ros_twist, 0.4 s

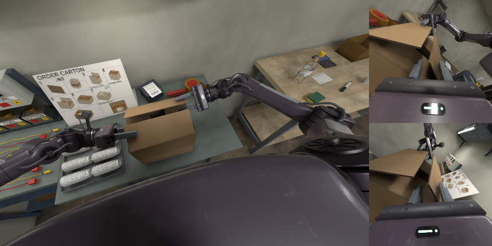R 468 -104 244, 3 98 -18, 76 10 64, 43. L 396 102 243, -3 -98 -18, -78 -9 62, 41. Base. Head -17 60. Camera 115 -19 714, 47 -15 -87, -30 -95 0

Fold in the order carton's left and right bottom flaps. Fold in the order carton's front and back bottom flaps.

right_twist: {linear: {x: -0.015, y: -0.003, z: -0.016}, angular: {x: 0.00, y: 0.22, z: -0.04}}
right_gripper: {position: 0.029}
left_twist: {linear: {x: 0.014, y: 0.003, z: -0.017}, angular: {x: 0.00, y: -0.22, z: -0.04}}
left_gripper: {position: 0.026}
cmd_vel: {linear: {x: 0.000, y: 0.000}, angular: {z: 0.000}}
head: {pan: 0.00, tilt: 0.00}
